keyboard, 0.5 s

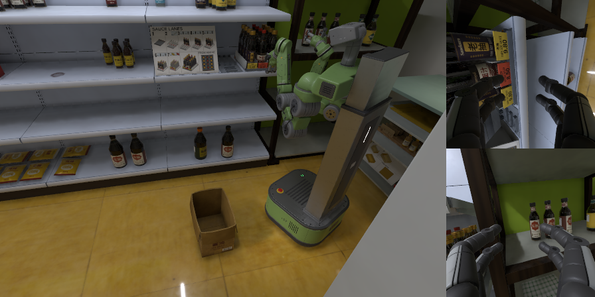R 597 333 1684, 0 -17 99, 99 11 2, 64, tips 18 -40 146, 18 40 147, -18 41 146, -18 -40 147. L 316 512 1597, -12 67 73, 7 74 -67, 58, tips 19 38 147, 18 -36 147, -18 -36 147, -18 36 146. Base. Camera 1489, 2 60 80, 100 -3 0

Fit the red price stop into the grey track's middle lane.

L> d9 f13 s44 i13 j3 z12 index 0 -1 0 middle 0 -1 0
